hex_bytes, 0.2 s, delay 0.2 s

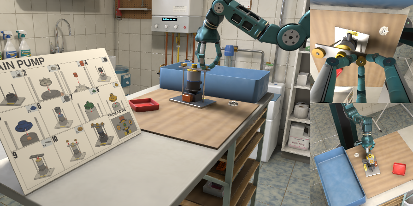R 211 194 1196, 0 100 -1, 52 -1 -86, 28, tips 0 -22 152, 19 11 152, -20 12 153. Base. Camera 371, 1 29 96, 100 -2 0

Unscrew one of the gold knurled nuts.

8018047FA7FF7FFD4ED6B8008347FF7D77ED8008377DF800800800800
